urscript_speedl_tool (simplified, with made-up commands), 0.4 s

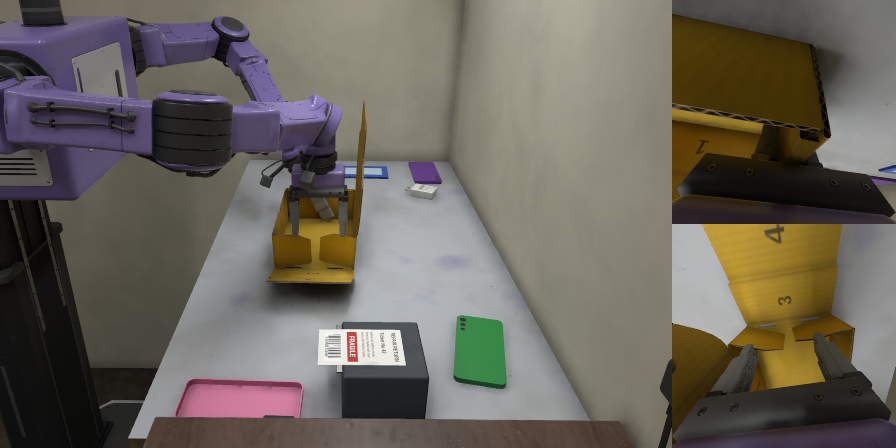R -28 465 954, 1 100 0, -100 1 -1, 78. L -16 528 1172, 45 89 -3, 4 1 100, 18. Base. Camera 548, 0 43 90, 100 -1 0

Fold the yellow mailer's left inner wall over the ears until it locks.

right: speedl(in_tool([0.036, 0.012, -0.080, -0.08, -0.08, 0.55]), a=5)
right: rq_move(51)
left: speedl(in_tool([-0.012, 0.000, -0.022, -0.01, 0.01, 0.00]), a=5)
left: rq_move(205)
set_base([0.000, 0.000, -0.002])
